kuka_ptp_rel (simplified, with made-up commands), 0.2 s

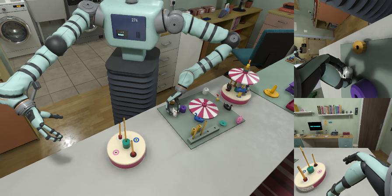R joints 75 23 -32 15 129 -84 0, 644 -120 200, -35 62 -70, 88 47 -2, 81, tips 13 -10 103, 18 89 104, 3 90 105. L joints 6 83 -55 131 11 -33 13, 299 302 27, 50 30 -82, -29 94 17, 22, tips 13 -21 104, 20 -57 105, 5 -54 106. Torso joints 322. Base. Camera 1002 263 711, -75 -12 -65, -18 98 2

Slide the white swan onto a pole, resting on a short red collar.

R: PTP_REL {A1 0.04, A2 -0.03, A3 0.01, A4 -0.11, A5 0.01, A6 -0.02, A7 -0.05}
L: PTP_REL {A1 0.08, A2 0.27, A3 0.06, A4 0.22, A5 0.19, A6 -0.02, A7 0.05}
L: GRIP(5.5)
L: SET_thumb({thumb_x 0.0, thumb_y -4.0, thumb_z -1.5})
L: SET_index({index_x 0.1, index_y 1.9, index_z -0.3})
L: SET_middle({middle_x 0.0, middle_y 0.8, middle_z -0.9})
